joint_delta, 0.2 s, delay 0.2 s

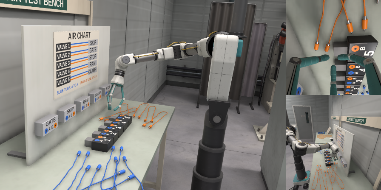R joints 70 57 -83 91 98 -65 -118, 597 -273 85, 5 41 -91, -84 51 18, 25, tips 0 -19 200, 16 10 200, -16 10 200. Torso joints 485. Base. Camera 81 1217 607, 21 -94 -26, -97 -24 7

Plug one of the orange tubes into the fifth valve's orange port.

R512440514385551419339501t500500500i500500500m500500500 B500500500
